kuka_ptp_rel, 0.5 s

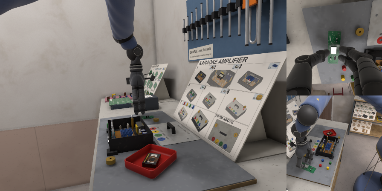R joints 121 4 -116 90 -67 31 -71, 770 131 58, 0 0 -100, -42 -91 0, 26, tips 0 -25 177, 15 23 178, -15 23 178. Torso joints 450. Base. Camera 419 -614 252, 45 88 -16, 88 -46 -7

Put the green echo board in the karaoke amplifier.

PTP_REL {A1 -0.73, A2 -0.18, A3 -0.20, A4 -0.14, A5 0.30, A6 -0.54, A7 0.10}
GRIP(26.0)
